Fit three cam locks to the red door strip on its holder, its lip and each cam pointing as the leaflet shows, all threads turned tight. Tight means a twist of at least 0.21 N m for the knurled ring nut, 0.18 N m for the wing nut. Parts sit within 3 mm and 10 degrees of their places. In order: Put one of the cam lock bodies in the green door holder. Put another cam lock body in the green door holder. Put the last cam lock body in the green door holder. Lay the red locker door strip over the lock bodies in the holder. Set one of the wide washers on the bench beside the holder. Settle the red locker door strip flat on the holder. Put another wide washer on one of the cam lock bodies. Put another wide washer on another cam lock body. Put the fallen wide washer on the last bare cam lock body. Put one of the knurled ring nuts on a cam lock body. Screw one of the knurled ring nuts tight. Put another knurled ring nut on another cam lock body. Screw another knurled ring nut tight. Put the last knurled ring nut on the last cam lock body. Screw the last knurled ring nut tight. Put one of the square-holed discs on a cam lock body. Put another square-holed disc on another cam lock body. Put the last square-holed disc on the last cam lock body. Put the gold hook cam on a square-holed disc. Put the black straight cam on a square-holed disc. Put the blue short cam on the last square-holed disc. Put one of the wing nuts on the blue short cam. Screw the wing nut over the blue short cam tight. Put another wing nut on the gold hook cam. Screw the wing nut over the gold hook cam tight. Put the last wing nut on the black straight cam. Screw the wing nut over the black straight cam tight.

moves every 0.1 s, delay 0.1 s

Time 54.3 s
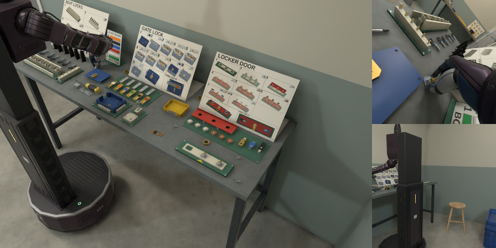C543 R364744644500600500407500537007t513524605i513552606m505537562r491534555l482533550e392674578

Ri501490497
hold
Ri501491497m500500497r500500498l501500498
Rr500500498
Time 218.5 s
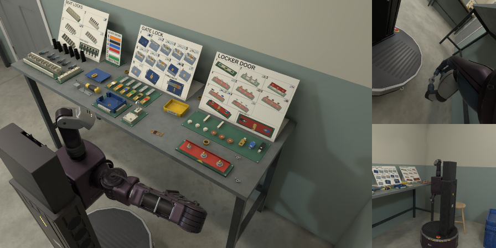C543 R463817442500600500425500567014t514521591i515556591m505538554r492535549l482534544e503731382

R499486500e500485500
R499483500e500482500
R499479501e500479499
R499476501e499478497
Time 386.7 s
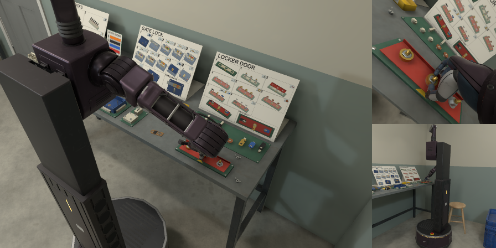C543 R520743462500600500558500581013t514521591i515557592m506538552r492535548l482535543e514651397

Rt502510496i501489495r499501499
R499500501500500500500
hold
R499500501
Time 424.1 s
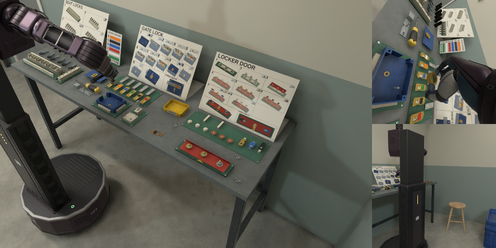C543 R411715561534593515460500592013t514521590i515557591m506537553r492535547l482535543e416629484

R499476501e500475500
R499479501e500479500
R499487500e500486499
hold
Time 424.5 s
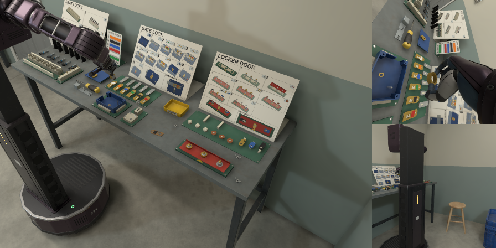C543 R411706561534593515460500592013t514521590i515557591m506537553r492535547l482535543e416621485

hold
hold
hold
hold
B500497499
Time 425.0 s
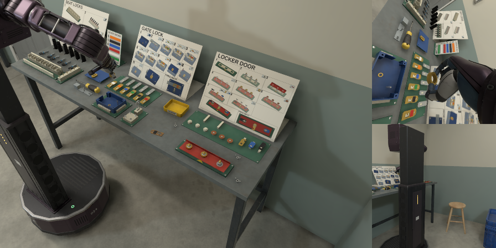C543 R411706561534593515460500592013t514521590i515557591m506537553r492535547l482535543e416621484

B501492498
B502487498
B502482497
B503476495
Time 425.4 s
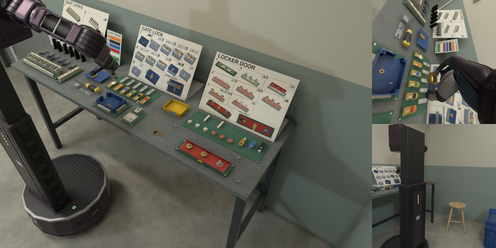C543 R415705558534593515461500592013t514521590i515557591m506537553r492535547l482535543e420621481

B503471494
B504466493
B504461492
B505457491
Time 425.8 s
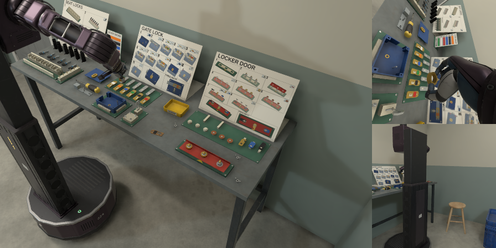C543 R428705548535593514463500593013t514521590i515557591m506537553r492535547l482535543e431621471

B506454491
B506451490
B506447489
B506444489
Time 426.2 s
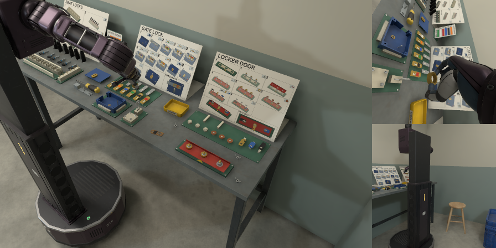C543 R450705532535593513466500594013t514521590i515557591m506537553r492535547l482535543e448621457

B506443489
B507441488
B507438487
B507438487
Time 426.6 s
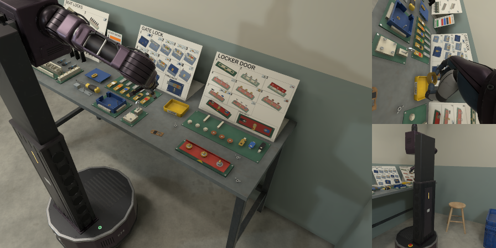C543 R469705516536593512469500595013t514521590i515557591m506537553r492535547l482535543e467621439

B507439488
B507439488
B506440488
B506441488
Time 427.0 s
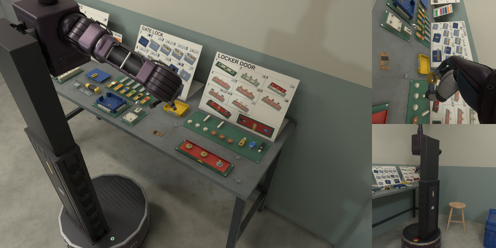C543 R491705496536593510473500596013t514521590i515557591m506537553r492535547l482535543e486621419

B506443488
B506444489
B506447489
B506450490
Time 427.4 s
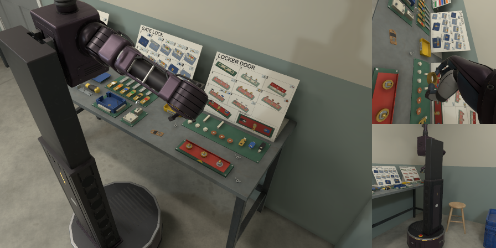C543 R513706475536593509476500597013t514521590i515557591m506537553r492535547l482535543e503621401

B506453491
B505458492
B504462492
B504466493
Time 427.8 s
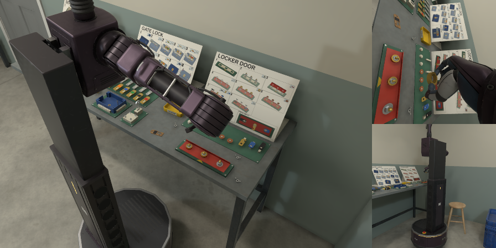C543 R527706461537593508479500598013t514521590i515557591m506537553r492535547l482535543e516621387

B504471494
B503477495
B502482496
B501487498
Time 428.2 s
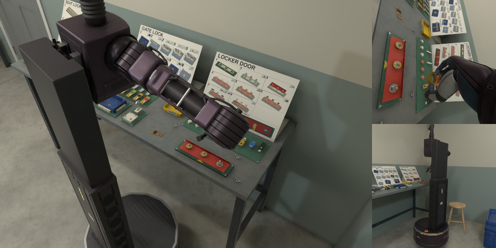C543 R534706454537593508480500598013t514521590i515557591m506537553r492535547l482535543e523621378

B501493499
hold
hold
hold
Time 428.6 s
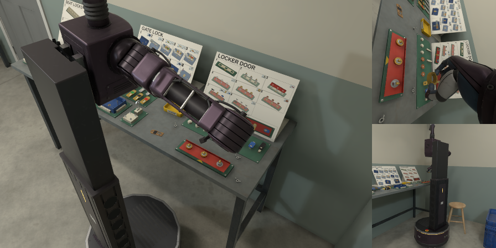C543 R535705453537593508480500598013t514521590i515557591m506537553r492535547l482535543e524621377

hold
hold
hold
hold
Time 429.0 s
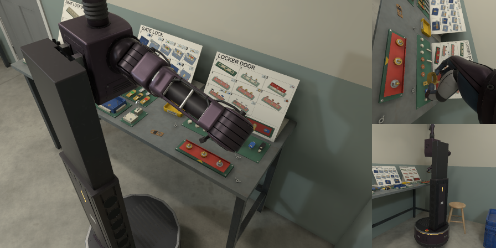C543 R535705453537593508480500598013t514521590i515557591m506537553r492535547l482535543e524621377

hold
R499500500
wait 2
R500499501
hold
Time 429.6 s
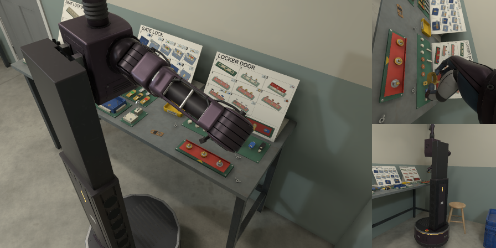C543 R535706453537593508480500598013t514521590i515557591m506537553r492535547l482535543e524621377

R499502501500501500500
R499506500500502500500
R500514500500505500500
R500524499500510500500
